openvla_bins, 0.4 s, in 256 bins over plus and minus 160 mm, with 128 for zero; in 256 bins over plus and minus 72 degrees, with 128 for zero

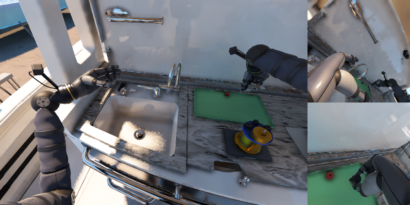R 449 -80 675, 1 70 72, 84 -39 37, 7, tips 16 32 124, 16 63 125, 6 45 63, -10 42 57, -22 42 51. L -145 -94 492, 100 -6 -4, 1 66 -75, 96, tips 15 12 123, 21 -106 124, 4 -106 125, -13 -107 122, -28 -104 102. Base. Camera 543, 0 -70 -72

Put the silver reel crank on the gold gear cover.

127 134 94 128 95 94 0 128 128 128 128 128 128 128 128 128 128 129 127 128 128 128 128 128 128 128 128 128 255 128 128 128 128 128 128 128 128 128 128 128 128 128 128 128 128 128 128
